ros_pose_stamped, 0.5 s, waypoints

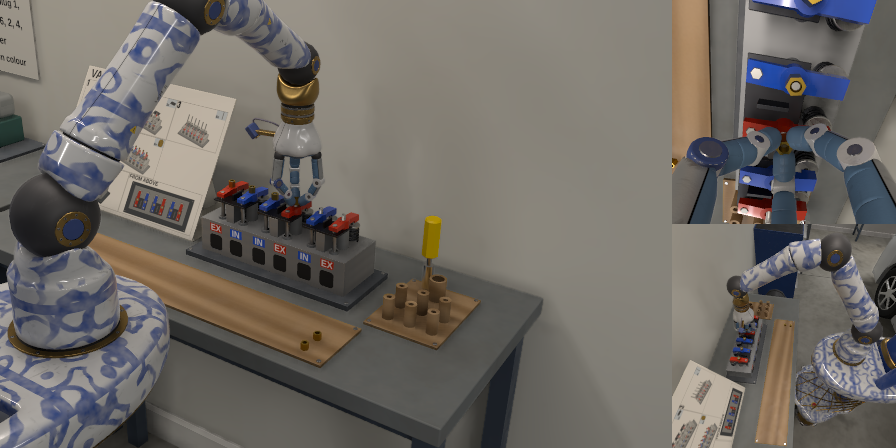R 567 -37 147, 0 0 -100, 93 -36 0, 7, tips 0 -11 146, 10 5 146, -10 6 146. Base. Camera -567 -798 737, 78 46 -43, 52 -85 4
pose: {position: {x: 0.5671, y: -0.0373, z: 0.1467}, orientation: {x: 0.824, y: 0.567, z: -0.002, w: 0.001}}
gripper: {position: 0.0069}
thumb: {thumb_x: 0.0000, thumb_y: -0.0111, thumb_z: 0.1462}
index: {index_x: 0.0102, index_y: 0.0052, index_z: 0.1461}
middle: {middle_x: -0.0102, middle_y: 0.0060, middle_z: 0.1458}
base: {forward: 0.0000, left: 0.0000, turn_left: 0.000}

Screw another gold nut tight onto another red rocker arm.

pose: {position: {x: 0.5675, y: -0.0372, z: 0.1463}, orientation: {x: 1.000, y: 0.023, z: 0.001, w: 0.000}}
gripper: {position: 0.0000}
thumb: {thumb_x: 0.0000, thumb_y: -0.0009, thumb_z: 0.1410}
index: {index_x: -0.0027, index_y: -0.0015, index_z: 0.1382}
middle: {middle_x: 0.0017, middle_y: -0.0014, middle_z: 0.1389}
base: {forward: 0.0002, left: 0.0000, turn_left: 0.000}
